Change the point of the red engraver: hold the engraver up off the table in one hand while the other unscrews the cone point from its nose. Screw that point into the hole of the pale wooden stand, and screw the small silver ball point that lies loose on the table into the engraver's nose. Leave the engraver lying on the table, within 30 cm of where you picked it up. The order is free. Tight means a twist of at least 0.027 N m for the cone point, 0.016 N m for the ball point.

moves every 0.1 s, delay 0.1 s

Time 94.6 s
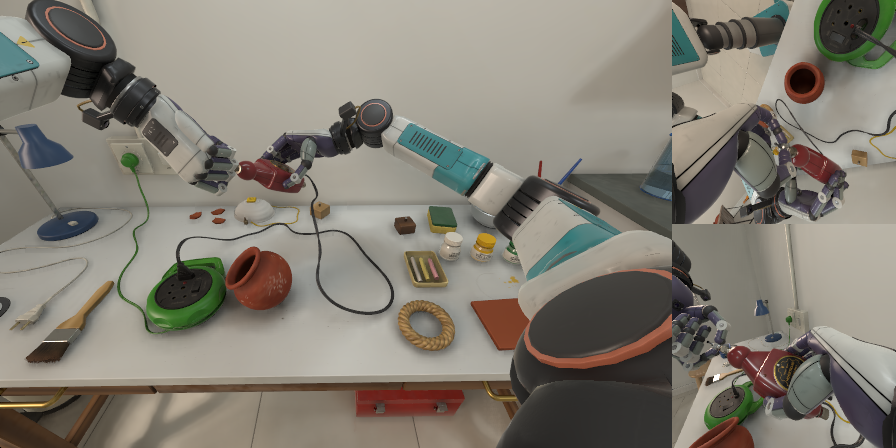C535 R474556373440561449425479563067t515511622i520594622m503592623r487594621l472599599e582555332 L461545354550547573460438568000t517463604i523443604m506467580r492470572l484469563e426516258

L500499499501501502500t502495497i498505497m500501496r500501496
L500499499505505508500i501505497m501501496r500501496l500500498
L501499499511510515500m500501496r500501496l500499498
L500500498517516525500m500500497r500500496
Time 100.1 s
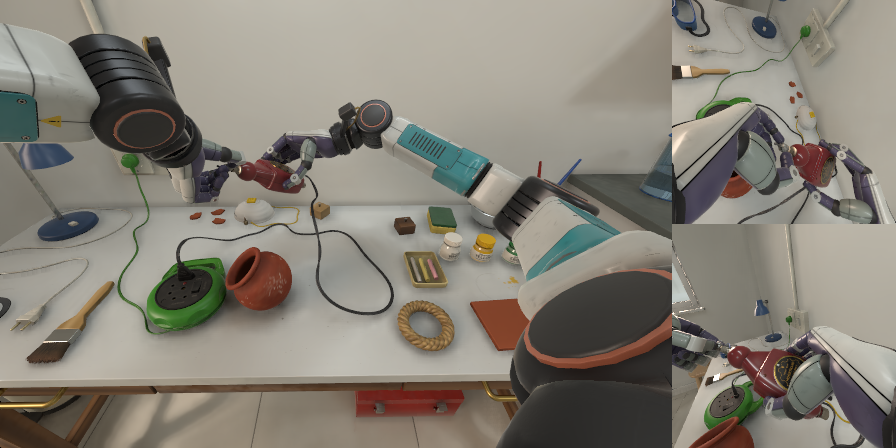C535 R474557373440562449425479563067t515511622i520594622m503592623r487594621l472599599e582555332 L460547354550547573580442483001t518467604i518439604m506464587r492469579l482468570e420495244

Lt500497500i501504499
Lt500496500i500502500
Lt500499499i500502499
Lt501495496i501506496m500501497r500501497l500500498
Lt501491494i502510493m500502496r500501496l501501496
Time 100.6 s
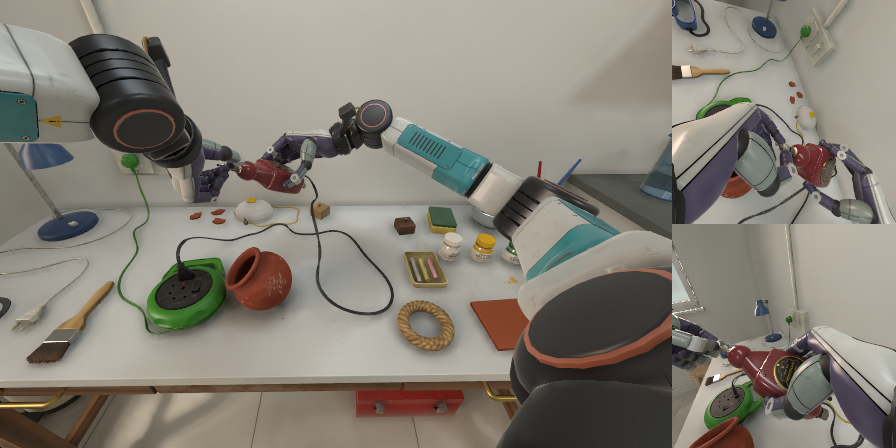C535 R474557373440561449425479563067t515511622i520594622m503592623r487594621l472599599e582555332 L460547354550547573580442483000t518465604i519442604m506464587r492469579l482468570e420495244

Lt501489494i502511493m500502496
Lt501488494i503512493m500502496r500501496l502501496
Lm500502496r500501496l501501496
Lm501501496r500501496
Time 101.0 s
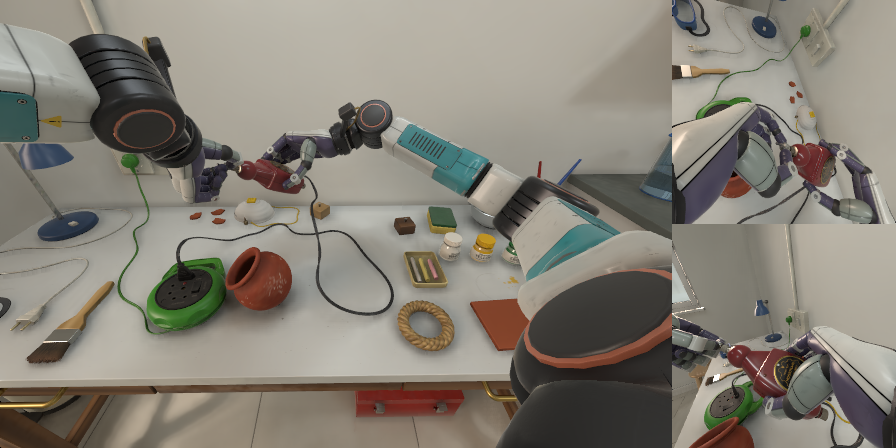C535 R474557373440561449425479563067t516511622i520594622m503592623r487594621l472599599e581555332 L460547354550547573580442483000t518464604i520443603m506466582r492470574l483469565e420495244

Lm501501496r500501496l501501496
L500500499501501502500m500501496r500501496l501500496
L500500499503503505500m500501496r500501496
L500499499507506510500m500501496r500501496e501495497
